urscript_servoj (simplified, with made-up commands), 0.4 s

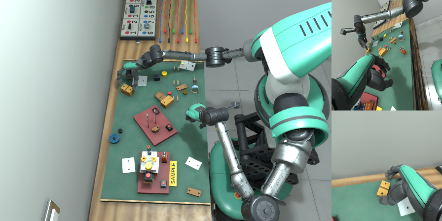R joints 57 21 -27 82 21 -75 64, 704 -166 73, 25 40 -88, 85 -52 1, 66, tips 15 6 124, 23 87 125, 6 87 125, -10 40 67, -21 39 60. L joints 74 60 -54 136 83 -72 12, 378 78 125, 1 0 -100, -50 87 0, 27, tips 15 -26 125, 23 -68 126, 6 -67 125, -10 -40 66, -21 -39 59. Torso joints 217. Base. Camera 497 733 1157, 1 -57 -82, -100 -2 0
right: servoj([0.9920, 0.3671, -0.4784, 1.4393, 0.3629, -1.3141, 1.1159])
right: rq_move(79)
right: set_thumb([0.015, 0.006, 0.124])
right: set_index([0.023, 0.087, 0.125])
right: set_middle([0.006, 0.087, 0.125])
right: set_ring([-0.010, 0.040, 0.067])
right: set_little([-0.021, 0.039, 0.060])
left: servoj([1.2862, 1.0523, -0.9492, 2.3716, 1.4472, -1.2484, 0.2044])
left: rq_move(184)
left: set_thumb([0.015, -0.026, 0.125])
left: set_index([0.023, -0.068, 0.126])
left: set_middle([0.006, -0.067, 0.125])
left: set_ring([-0.010, -0.040, 0.066])
left: set_little([-0.021, -0.039, 0.059])
set_torso([0.217])
set_base([0.000, 0.000, 0.0000])

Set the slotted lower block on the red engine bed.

right: servoj([0.9861, 0.3649, -0.4809, 1.4352, 0.3586, -1.3053, 1.1173])
right: rq_move(80)
right: set_middle([0.006, 0.088, 0.125])
right: set_ring([-0.009, 0.040, 0.066])
left: servoj([1.2855, 1.0490, -0.9512, 2.3665, 1.4475, -1.2491, 0.2004])
left: set_thumb([0.015, -0.025, 0.124])
